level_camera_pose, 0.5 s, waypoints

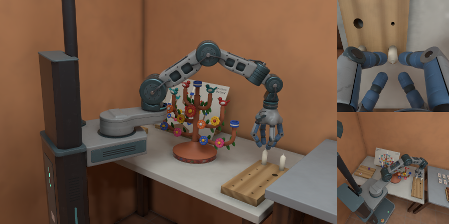R 426 585 1439, 0 100 0, -9 0 100, 33, tips 0 -26 157, 26 0 158, 0 26 158, -26 0 157. Base. Camera 712, 1 30 95, 100 -2 0
R607646610500600500491500600033t500500500i500500500m500500500r500500500 B500500500

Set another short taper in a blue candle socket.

R607664610500600500491500600033
